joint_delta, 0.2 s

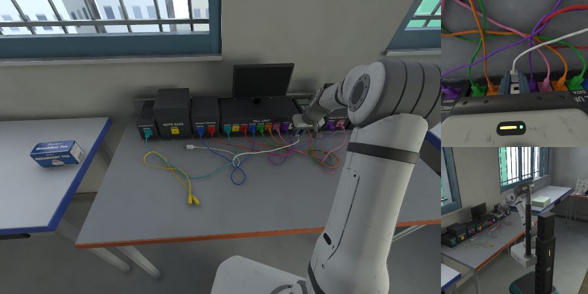R joints -1 33 95 13 34 -30, 697 36 49, 32 13 -94, -36 93 0, 15. Torso joints 391. Base. Head 17 46. Camera 1 174 603, 66 21 -72, 30 -95 0

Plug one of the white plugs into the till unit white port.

R497502497498489503485 B500500500
